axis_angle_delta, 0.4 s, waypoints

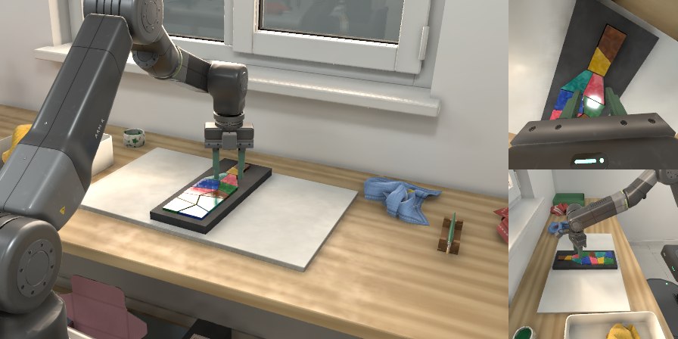R 720 45 55, 0 0 -100, 54 -84 0, 45. Base. Camera -330 -565 605, 81 42 -41, 47 -88 3

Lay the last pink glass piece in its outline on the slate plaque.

position: -2.3 -0.2 4.7; rotation: 0.08 -1.00 0.00 4.8; gripper: 8.6
